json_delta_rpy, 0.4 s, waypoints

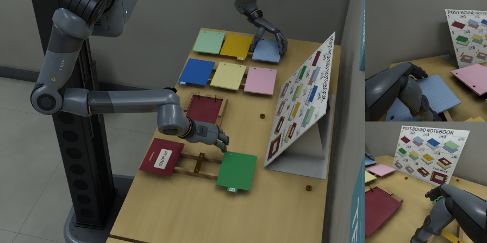R 382 -185 64, -9 47 -88, 99 9 -5, 96, tips 17 -12 122, 29 104 124, 6 106 125, -18 106 121. L 550 378 24, 6 -58 -81, -98 10 -14, 96, tips 17 17 120, 28 -97 125, 6 -101 124, -17 -100 121. Base. Camera 552 -1443 1288, -14 73 -67, 98 17 -2

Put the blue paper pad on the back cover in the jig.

{"right": {"position": {"x": 0.1, "y": 0.1, "z": 0.0}, "thumb": {"thumb_x": 0.1, "thumb_y": -0.1, "thumb_z": 0.3}, "index": {"index_x": 0.2, "index_y": 1.8, "index_z": 0.2}, "middle": {"middle_x": 0.0, "middle_y": 0.2, "middle_z": 0.0}, "ring": {"ring_x": -0.5, "ring_y": -0.3, "ring_z": 0.1}}, "left": {"position": {"x": 0.2, "y": 0.1, "z": 4.0}, "rotation": {"roll": 0.0, "pitch": 0.1, "yaw": 0.0}, "grip": 0.85, "thumb": {"thumb_x": -0.1, "thumb_y": -2.4, "thumb_z": 0.9}, "index": {"index_x": -0.3, "index_y": 4.9, "index_z": -0.1}, "middle": {"middle_x": 0.0, "middle_y": 4.7, "middle_z": 0.8}, "ring": {"ring_x": 0.1, "ring_y": 2.2, "ring_z": -0.2}}, "base": {"forward": 0.1, "left": 0.0, "turn_left": 0.0}}
